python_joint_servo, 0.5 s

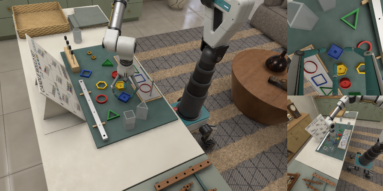R joints 102 12 -127 77 -70 60 -69, 556 18 834, -1 0 -100, 57 -82 0, 73, tips 0 -43 200, 37 22 200, -37 21 199. Torso joints 356. Base. Camera 893 729 1664, -37 -58 -73, -89 44 10
arm.servo_j([1.781, 0.212, -2.212, 1.343, -1.227, 1.046, -1.201])
arm.gripper.move(0.073)
arm.move_thumb(0.000, -0.043, 0.200)
arm.move_index(0.037, 0.022, 0.200)
arm.move_middle(-0.037, 0.021, 0.199)
torso.move(0.356)
base.move(0.000, 0.000, 0.000)

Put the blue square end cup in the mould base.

arm.servo_j([1.764, 0.210, -2.214, 1.335, -1.241, 1.032, -1.188])
arm.gripper.move(0.074)
arm.move_index(0.038, 0.022, 0.200)
arm.move_middle(-0.037, 0.021, 0.200)
